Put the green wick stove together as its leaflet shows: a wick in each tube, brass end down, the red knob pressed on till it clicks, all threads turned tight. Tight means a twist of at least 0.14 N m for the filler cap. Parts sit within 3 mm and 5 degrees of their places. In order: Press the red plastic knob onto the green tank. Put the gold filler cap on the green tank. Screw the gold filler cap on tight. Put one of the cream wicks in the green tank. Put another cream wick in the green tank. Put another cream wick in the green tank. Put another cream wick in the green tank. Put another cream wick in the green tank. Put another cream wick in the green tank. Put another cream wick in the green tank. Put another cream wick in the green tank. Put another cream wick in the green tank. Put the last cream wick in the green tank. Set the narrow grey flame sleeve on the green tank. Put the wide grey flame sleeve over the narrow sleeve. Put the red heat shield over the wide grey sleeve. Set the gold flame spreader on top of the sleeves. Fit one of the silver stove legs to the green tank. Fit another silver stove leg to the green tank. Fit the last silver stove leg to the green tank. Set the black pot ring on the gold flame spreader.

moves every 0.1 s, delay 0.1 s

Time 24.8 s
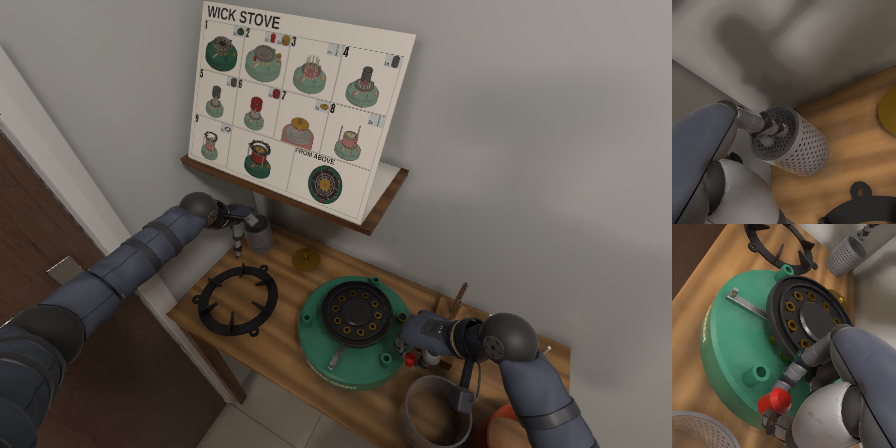C546 R529654312501600500417500555004t517535623i519562625m506545563r490543555l478542550e580628233 L439657391500600500479500402095t515508624i524398626m506398626r490460566l478461560e401600294

R446496504500484501500e477501531
R446499504500484501500e487496536
R449503503500485500500e497491540
R460510502500487500500t505525490i502474488e503488536
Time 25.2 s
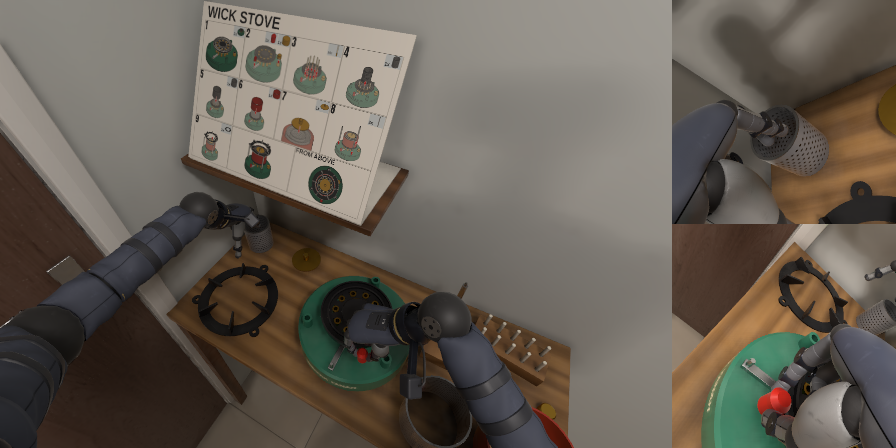C546 R504653313501600500405501531004t517535623i519562625m506545562r490543555l478542550e573627249 L439657391500600500479500402095t515508624i524398626m506398626r490460566l478461560e401600294

R473516502500490501500e501491523
R487518501500495501500e499497508
R496515500500498501500i505476489
R500509499t500525489
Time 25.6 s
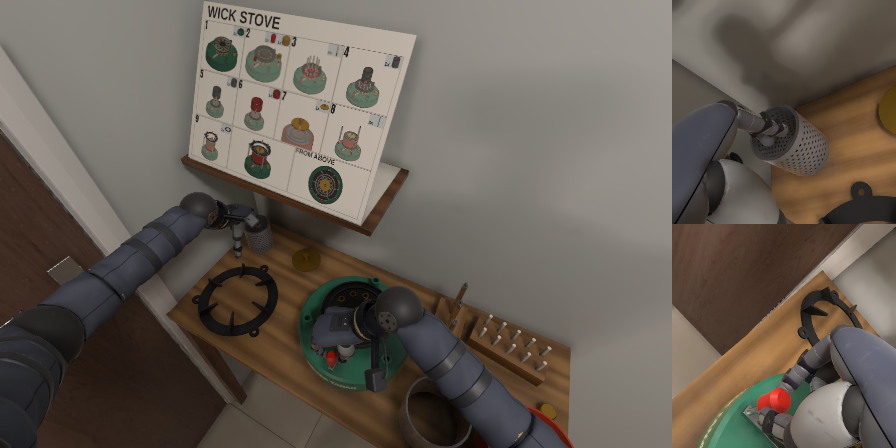C546 R496659314501600500402501522003t522534624i515561625m507545562r490543555l478542550e573625255 L439657391500600500479500402095t515508624i524398626m506398626r490460566l478461560e401600294

hold
hold
Rt498524490
R500500500501500500500
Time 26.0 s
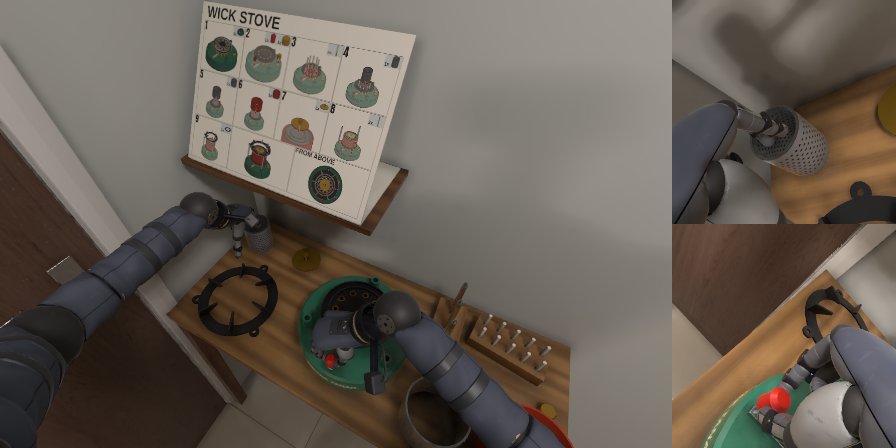C546 R496661314500600500402500522003t522535624i515561625m507545562r490543555l478542550e573625255 L439657391500600500479500402095t515508624i524398626m506398626r490460566l478461560e401600294

R501503500504500500500
R502507501506500499500
R501512500505500499500t498524490i505474489
R500514500
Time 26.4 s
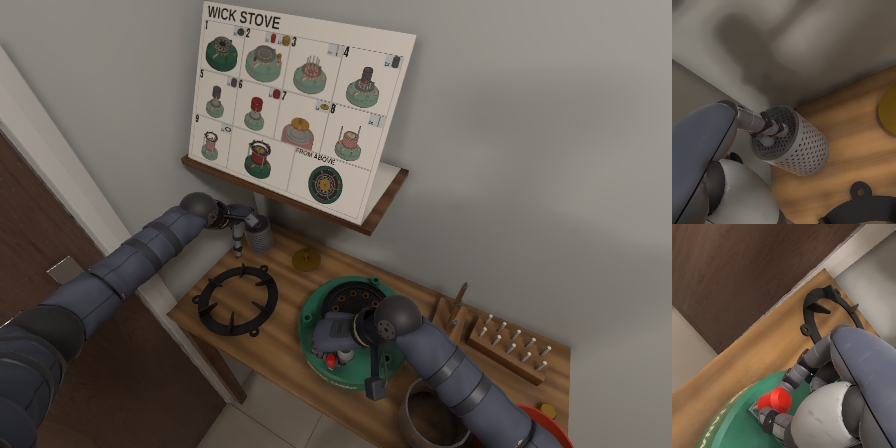C546 R497663314501600506402500522003t520535624i515562625m507545562r490543555l478542550e574626252 L439657391500600500479500402095t515508624i524398626m506398626r490460566l478461560e401600294

R500514500
R500511501
R500508501
R501507501
